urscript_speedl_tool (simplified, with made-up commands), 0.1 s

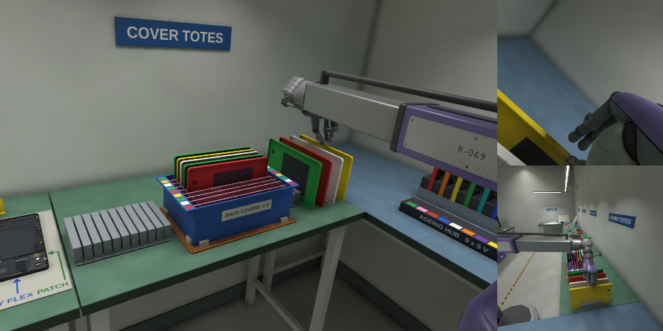R 297 348 1138, 26 97 2, 81 -23 54, 14, tips 14 33 122, 24 62 123, 7 62 123, -8 31 78, -18 32 70. Base. Camera 539, 3 38 92, 100 -9 0

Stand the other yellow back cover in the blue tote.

speedl(in_tool([0.000, 0.000, 0.000, 0.01, 0.02, 0.02]), a=5)
rq_move(217)
set_thumb([0.000, 0.000, 0.000])
set_index([0.000, 0.000, 0.000])
set_middle([0.000, 0.000, 0.000])
set_ring([0.000, 0.000, 0.000])
set_little([0.000, 0.000, 0.000])
set_base([0.000, 0.000, 0.00])
